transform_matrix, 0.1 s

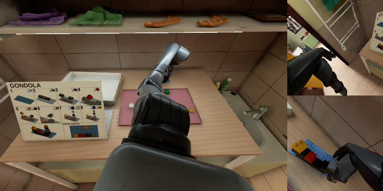R 104 -863 80, 1 2 -100, 54 -84 -1, 55, tips 17 11 124, 27 82 125, 6 82 125, -13 40 66. L 552 86 349, 0 0 -100, -100 0 0, 96, tips 17 13 122, 29 -106 123, 6 -107 125, -18 -107 121. Base. Head -75 45. Camera 72 -79 595, 19 -69 -70, -96 -27 0
right matrix: 0.842 0.540 0.014 0.104 0.539 -0.842 0.018 -0.863 0.021 -0.008 -1.000 0.080; gripper: 0.055; thumb: 0.017 0.011 0.124; index: 0.027 0.082 0.125; middle: 0.006 0.082 0.125; ring: -0.013 0.040 0.066
left matrix: 0.000 -1.000 -0.001 0.552 -1.000 0.000 0.000 0.086 0.000 0.001 -1.000 0.349; gripper: 0.096; thumb: 0.017 0.013 0.122; index: 0.029 -0.106 0.123; middle: 0.006 -0.107 0.125; ring: -0.018 -0.107 0.121
base: 0.000 0.000 0.000
head: -1.302 0.779

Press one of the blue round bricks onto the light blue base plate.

right matrix: 0.842 0.540 0.014 0.104 0.539 -0.842 0.018 -0.863 0.021 -0.008 -1.000 0.081; thumb: 0.017 0.010 0.124; middle: 0.006 0.083 0.125
left matrix: 0.000 -1.000 -0.001 0.552 -1.000 0.000 0.000 0.087 0.000 0.001 -1.000 0.349
